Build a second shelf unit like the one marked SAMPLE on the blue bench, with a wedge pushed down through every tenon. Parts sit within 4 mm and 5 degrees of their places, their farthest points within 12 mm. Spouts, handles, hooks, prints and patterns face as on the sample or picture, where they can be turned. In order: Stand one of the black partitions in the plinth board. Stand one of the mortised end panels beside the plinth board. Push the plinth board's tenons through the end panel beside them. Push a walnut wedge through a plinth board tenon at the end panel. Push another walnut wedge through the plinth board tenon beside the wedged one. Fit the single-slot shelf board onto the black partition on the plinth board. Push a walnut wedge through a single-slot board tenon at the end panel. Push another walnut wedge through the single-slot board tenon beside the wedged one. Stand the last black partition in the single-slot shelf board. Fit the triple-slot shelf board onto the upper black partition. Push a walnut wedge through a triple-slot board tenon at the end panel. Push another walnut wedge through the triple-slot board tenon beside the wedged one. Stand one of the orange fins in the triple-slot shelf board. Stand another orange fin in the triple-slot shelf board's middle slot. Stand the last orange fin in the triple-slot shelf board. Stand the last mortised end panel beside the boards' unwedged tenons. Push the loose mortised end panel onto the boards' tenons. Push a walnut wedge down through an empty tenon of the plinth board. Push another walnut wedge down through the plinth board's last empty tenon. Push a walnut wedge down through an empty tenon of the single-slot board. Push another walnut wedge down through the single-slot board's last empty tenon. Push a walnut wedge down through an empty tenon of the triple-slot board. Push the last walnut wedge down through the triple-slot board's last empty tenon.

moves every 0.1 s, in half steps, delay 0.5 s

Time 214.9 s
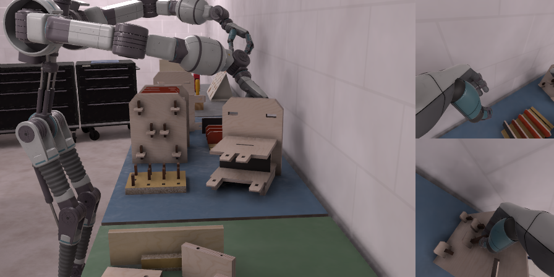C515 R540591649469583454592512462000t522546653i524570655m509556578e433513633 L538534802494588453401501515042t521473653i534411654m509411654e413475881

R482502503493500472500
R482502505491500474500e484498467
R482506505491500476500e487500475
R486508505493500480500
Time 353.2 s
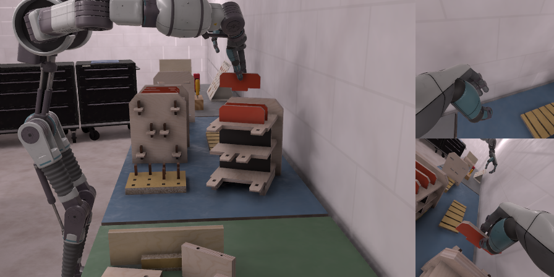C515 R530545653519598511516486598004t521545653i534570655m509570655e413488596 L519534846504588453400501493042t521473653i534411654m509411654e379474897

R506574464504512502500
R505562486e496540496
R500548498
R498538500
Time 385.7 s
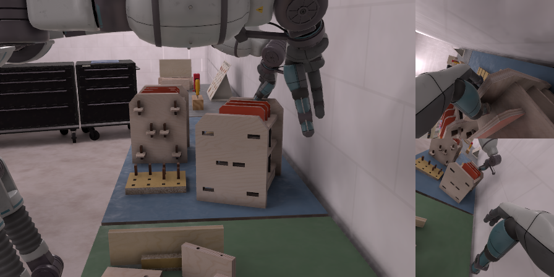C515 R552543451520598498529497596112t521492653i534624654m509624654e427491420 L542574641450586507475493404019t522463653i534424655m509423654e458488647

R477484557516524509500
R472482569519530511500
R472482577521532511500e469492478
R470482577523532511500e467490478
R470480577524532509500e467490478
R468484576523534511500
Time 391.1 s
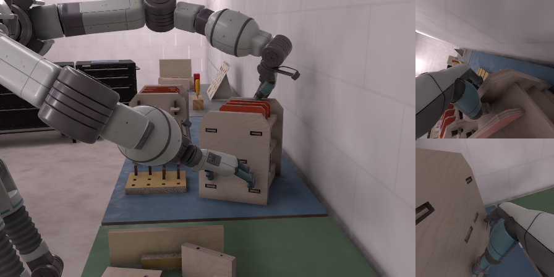C515 R518618567525572565593501463113t519491652i534625655m509624654e444533444 L542574641450587507474493404019t521463653i534424655m509424655e458487647

R502500508
R505500518t506502501
R507500528i500499500e519500525 Lt501478493m499512494
R508500534t507503501
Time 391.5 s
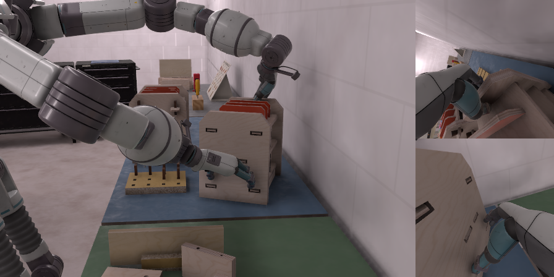C515 R518617568525572565593500464112t521491653i534624655m509624654e444534444 L542574641450587507474493404019t521463653i534424655m509424655e458487647

R510500541i501500500
R512500541
R512500541t509504501
R510500541
R510500537t510504502i503499501e518504535
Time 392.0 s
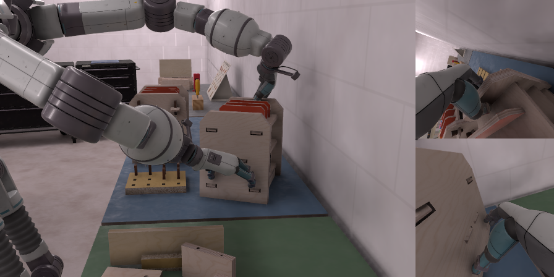C515 R519617569525572565593501463112t520491653i533623654m509624654e445534445 L542574641450587507474493404019t521463653i534424655m509423655e458487647

R510498535
R509498528
Rt510504501
Rt505502501i502500500m500498500
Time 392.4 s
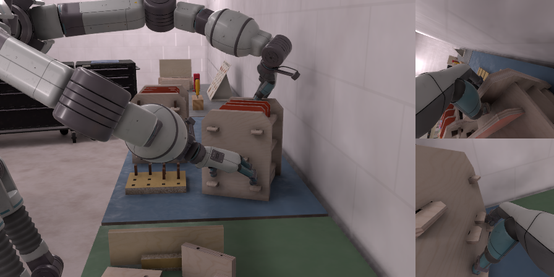C515 R521618575524572565593501464113t519491653i533624654m509624654e448534450 L542574642450587507474493404019t521463653i533424655m509423654e458487647

Rt502506502i501498501m500496501
Rt502510502i501496501m500495500
R501500514t503508502
Rt504507502m500498500
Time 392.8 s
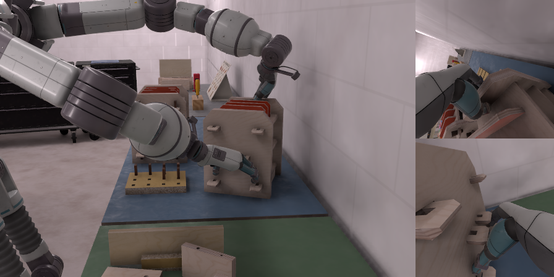C515 R522618579525572565593501463112t520491653i533624655m509624654e451535454 L542574642451587507475493404019t521463653i534423656m509423655e458487647

R499500510t505503501i502497500
R496500496t505501500m500501500 L500500494
R491498476t505500500i502498500 L500500496
R485496449e478490457 L500500498
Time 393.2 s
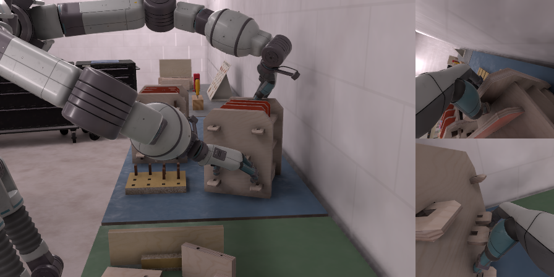C515 R522618580525572565593501463106t517495654i532624655m509620655e451535455 L542574642451587507475493404019t521462653i534423656m509423655e458487647

R482496429t501495499i500503500m500505500e469484442 L500500500
R480496429e467484442
R488498455
hold
hold
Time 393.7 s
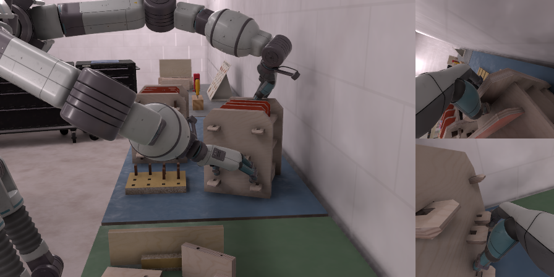C515 R521617579525572565593501463103t520497654i534622655m509619655e450535453 L542574642450587507475493404019t521463653i533423655m509423654e458487647

R500500500 L500502502500500500500
hold
hold
L500500498
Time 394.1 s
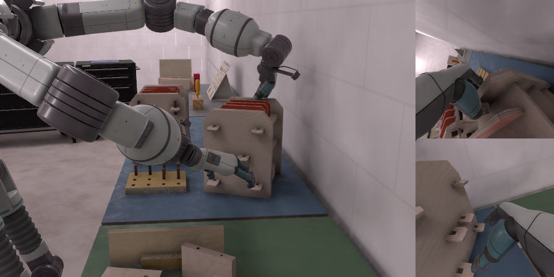C515 R518617566525572565593500463112t521492653i534625655m509624655e444533443 L542574642450587507475493404019t521463653i533423655m509423654e458488647

hold
R500496498 Lt501484496i499510497m500508497
R495486480 Lt500495499i500503499m500502499
R490466465 Lt500501500i500499500m500499500
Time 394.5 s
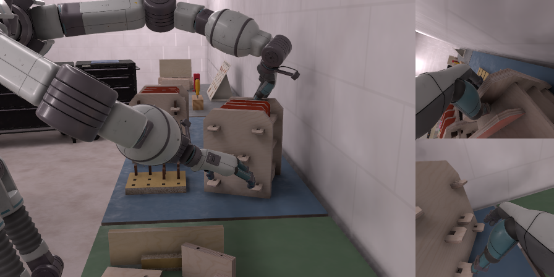C515 R518617566525572565593501463112t521492653i534625655m509624655e444533443 L543574643451587507475493404019t521464653i533424655m509424654e458487647

R491430472e486454465
R499400490e497436474 Li500499500m500499500
R502384500e503428480 Lt500501500
R500384502e501430482 Lt500503500i499498500m500498500
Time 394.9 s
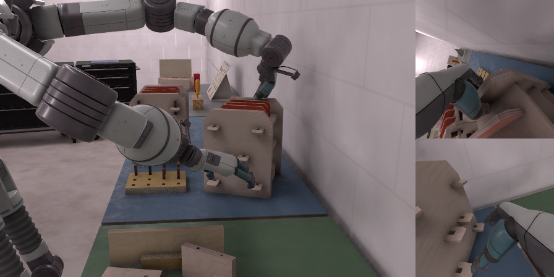C515 R518617566525572565593501463112t521492653i534625655m509624655e444532443 L543574643451587507475493404019t521464653i533424655m509424654e458488647

R500382502e497432482 Lt500507500i499492499m500493499
R500378500e495432484 Lt500509500i500487499m500489500
R500382500e495432486 Lt501506500i500491499m500492500
R500384500t500498500i500502500m500502500e495434488 L500502500t501502500i501497500
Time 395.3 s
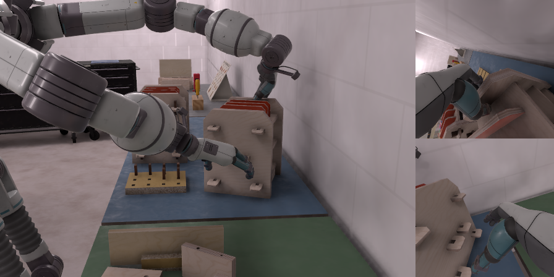C515 R516604561526572565593500463112t521492653i534625655m509624655e441525436 L543574642450587507475493404024t521465653i534421656m509421655e458488647

R504384496t500495499i500505499m500506500e491434488 L502488502
R511392487500502500500t500495499e485440483 L502472502
R530420455500504500500e475456475 L500452500
R550450424500506500500e464470464 L498440498
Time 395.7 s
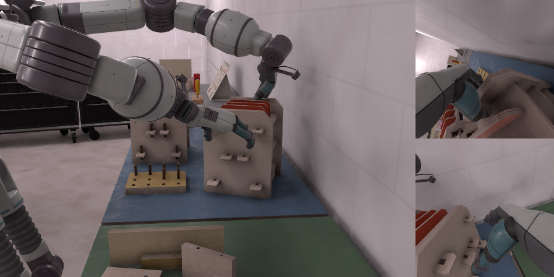C515 R516580561526572565593500463112t521492653i534625655m509624655e440511433 L543573643450587507475493404037t521471653i533414655m509415654e458487647

R563468405500508500500e460482462 L498436498
R567466403500510500500e462484466 L502434498
R565468407500510500500e465486470 L502452500
R563472409500510500500e469488474 L500474502
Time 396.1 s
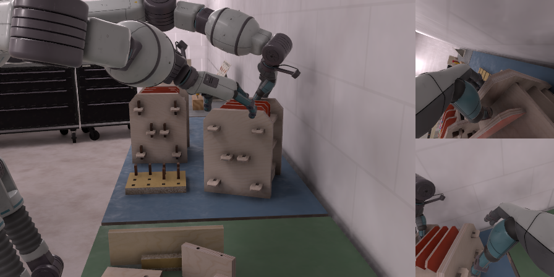C515 R517557560526572565593500463119t521487652i534629654m509629655e438498430 L543571643450587507475493404042t521474653i534411655m509411654e458486647

R565468409500510500500e471488478
R565466409500510500500e475486483
R563466407500510498500e479488485 L500500500
R561472407498510500500e483488487
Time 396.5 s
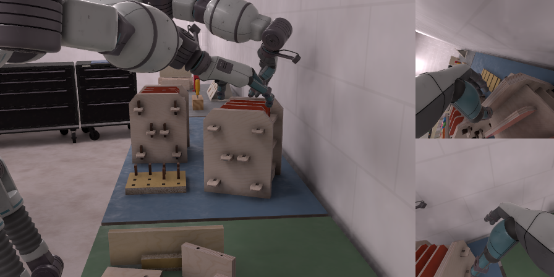C515 R529548543529572563591501458119t521486652i534629654m509630655e431493423 L543559642451587507474493404042t521473653i534411655m509411654e457479649

R563468407498512500500e488492491
R565462407500512498500e492490496
R563470409500510500500e492490496
R563470409500510500500e498490500
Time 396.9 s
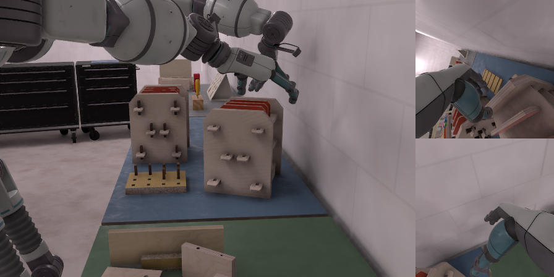C515 R542541525533572562588501452119t521486652i534629654m509630655e425490418 L543555643451587507474493404042t521473653i534411655m509411654e456477648

R565464409500510498500e504488504
R561470411498510498500
R554476421498510500500
R545476434500508500500
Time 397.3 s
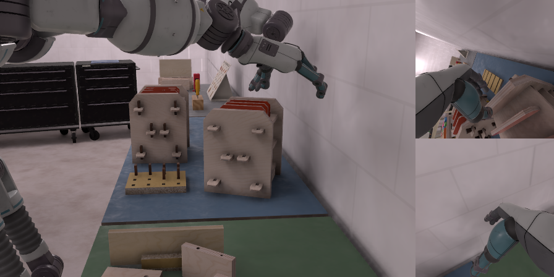C515 R554535506537572559584501446119t521486652i534629654m509630655e422488416 L543555643451587507474493404042t521473653i534411655m509411654e456477649

R532482454500506500500
R520490471
R509496488
hold
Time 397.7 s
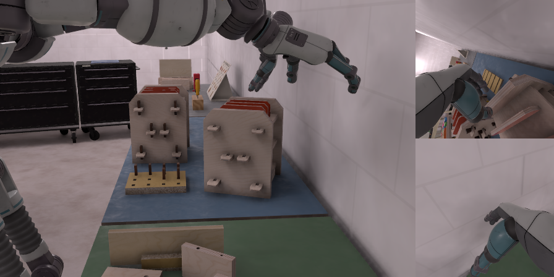C515 R567529487541572557581501441119t521486652i534629654m509630655e423486417 L543555643450587507474493404042t521473653i534411655m509411654e456477649

hold
hold
R500500500
hold
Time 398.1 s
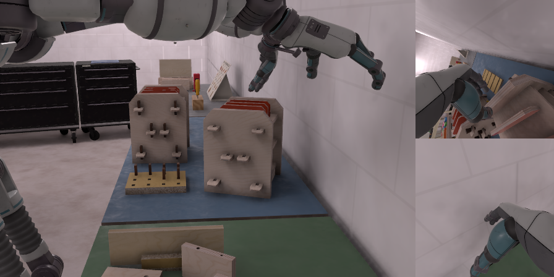C515 R574525477542572555578501438119t521486652i534629654m509630655e424486418 L543555643450587507474493404042t521473653i534411655m509411654e456477649

R502500500 L502502500
hold
R502500502
hold
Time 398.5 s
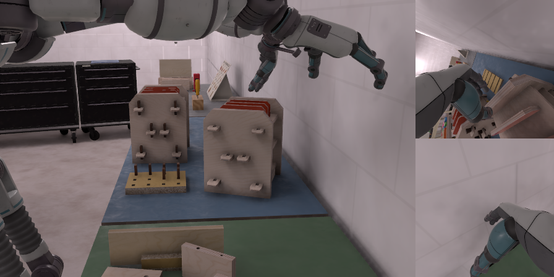C515 R575525476543572555578501438119t521486652i534629654m509630655e424486418 L543555643450587507475493404042t521473653i534411655m509411654e456477649

hold
hold
B499499500
B498496500
B496491500
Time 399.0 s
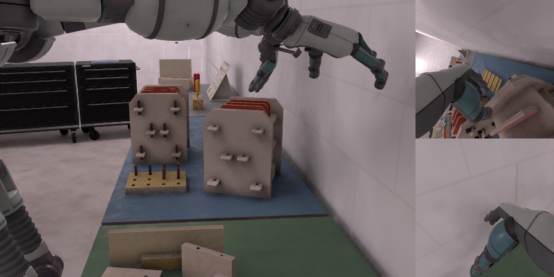C515 R575525476543572555578501438119t521486652i534629654m509630655e424486418 L543555643450587507475493404042t521473653i534411655m509411654e457478648

B494487500
B491483500
B489479500
B487474500
B486471500
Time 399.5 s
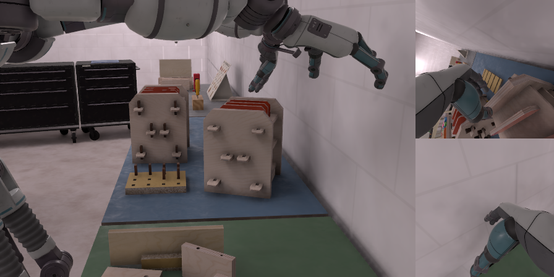C515 R575525475543572554578501438119t521486652i534629654m509630655e424486417 L542556642450587507475493404042t521473653i534411655m509411654e456478647

B484468500
B483466500
B482463500
B481462500
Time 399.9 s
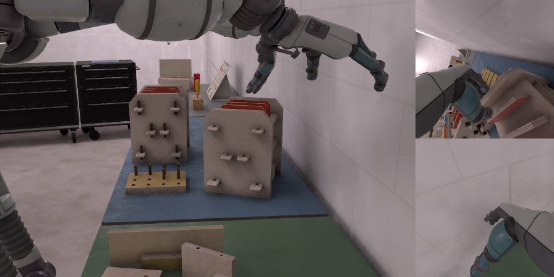C515 R572525468543572555578501438119t521486652i534629654m509630655e422486411 L540556634450587507475493404042t521473653i534411655m509411654e454478641

B480460500
B479459500
B479459500
B479459500
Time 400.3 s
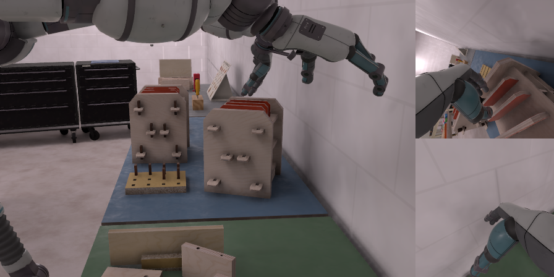C515 R566525454543572555578501438119t521486652i534629654m509630655e416486398 L534556621450586507475493404042t521473653i534411655m509411654e449478628

B480460500
B481461500
B481462500
B482464500
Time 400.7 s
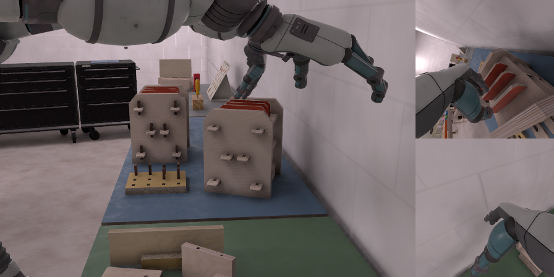C515 R560525437543572555578501438119t521486652i534629654m509630655e410486381 L527555604450587507475493404042t521473653i534411655m509411654e442478611

B483467500
B485470499
B486473500
B488476500
